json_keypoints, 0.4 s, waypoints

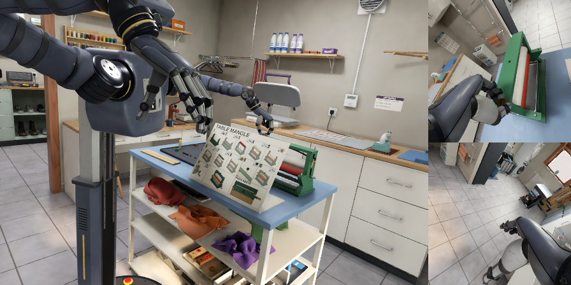R 393 -444 416, 0 0 -100, 100 0 0, 96, tips 15 -12 123, 21 106 124, 4 106 125, -13 107 122, -28 104 102. L 481 518 228, 2 0 -100, -100 -9 -2, 10, tips 29 -35 122, 22 -63 125, 6 -58 124, -10 -43 56, -22 -42 51. Base. Camera 580 -872 499, -24 94 -24, 96 27 10
{"right": {"points": [392.8, -444.1, 535.9, 334.7, -444.1, 416.0, 450.7, -444.1, 415.9], "thumb": [14.9, -12.1, 123.1], "index": [21.1, 105.7, 124.2], "middle": [3.9, 106.3, 125.3], "ring": [-12.6, 106.7, 121.6], "little": [-28.2, 104.4, 102.2]}, "left": {"points": [478.9, 518.0, 348.3, 465.8, 517.1, 228.1, 495.9, 519.8, 228.6], "thumb": [28.9, -35.3, 122.3], "index": [22.4, -62.7, 125.2], "middle": [5.6, -58.4, 123.9], "ring": [-9.7, -42.5, 56.0], "little": [-21.7, -41.6, 51.2]}, "base": [0.0, 0.0, 0.000]}

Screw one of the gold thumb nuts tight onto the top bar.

{"right": {"points": [392.3, -444.7, 536.0, 334.2, -444.6, 416.0, 450.2, -444.6, 415.9], "thumb": [14.9, -12.0, 123.1]}, "left": {"points": [479.1, 515.8, 349.0, 462.3, 514.9, 228.8, 499.4, 517.2, 229.3], "thumb": [29.2, -31.2, 122.6], "index": [23.8, -67.2, 125.4], "middle": [5.1, -61.6, 123.9], "ring": [-10.2, -42.3, 56.1], "little": [-21.2, -41.6, 51.9]}, "base": [-0.1, 0.0, 0.001]}
